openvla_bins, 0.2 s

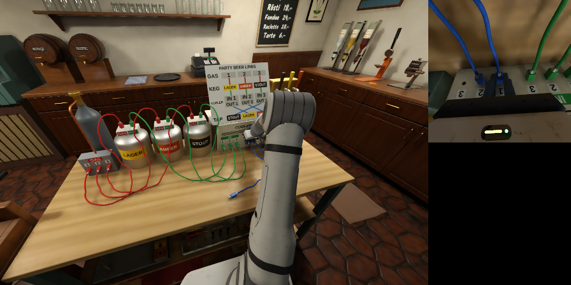R 205 -5 910, -14 41 90, -96 17 -22, 15. Base. Camera 1396, 0 -80 -60

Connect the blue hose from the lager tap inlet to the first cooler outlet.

128 128 128 129 128 128 69 128 128 128
